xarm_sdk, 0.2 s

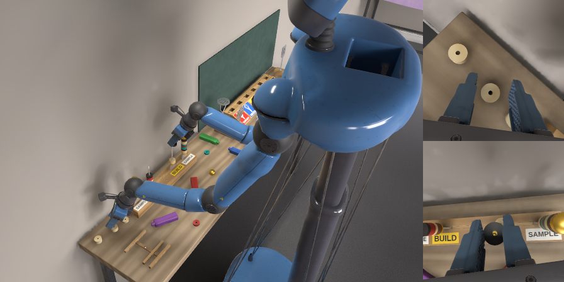R 564 -112 203, 51 4 -86, -8 -99 -9, 26. L 651 276 59, 46 18 -87, 36 -93 0, 42. Base. Camera -54 1046 1296, 27 -72 -64, -93 -38 3
right.set_servo_cartesian([563.7, -112.4, 203.3, -174.0, -30.1, -7.8])
right.set_gripper_position(233)
left.set_servo_cartesian([650.9, 275.7, 59.2, 179.8, -29.9, 21.3])
left.set_gripper_position(377)
base.move(0.0, 0.0, 0.0)

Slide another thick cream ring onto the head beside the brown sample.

right.set_servo_cartesian([572.2, -112.3, 201.0, -173.8, -29.9, -7.9])
right.set_gripper_position(0)
left.set_servo_cartesian([651.1, 275.7, 35.8, 179.8, -29.9, 21.2])
base.move(0.1, 0.1, 0.0)
